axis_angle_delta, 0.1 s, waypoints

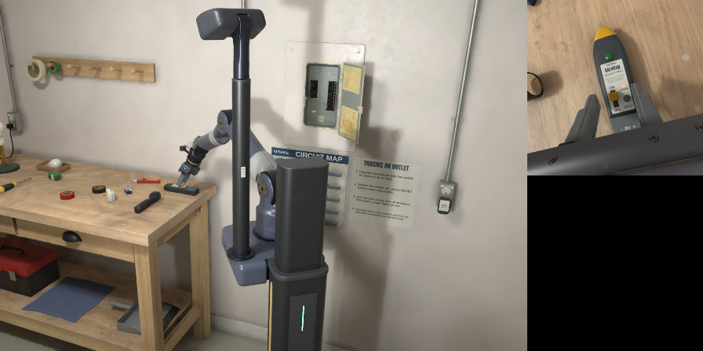R 733 256 53, 30 41 -86, 80 -60 0, 42. Base. Camera -1291 440 806, 90 -26 -34, -27 -96 2

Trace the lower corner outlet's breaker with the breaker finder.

position: 0.3 -0.3 -0.3; rotation: -0.10 0.71 0.70 0.3; gripper: 7.0
base: 0.0 0.0 0.0
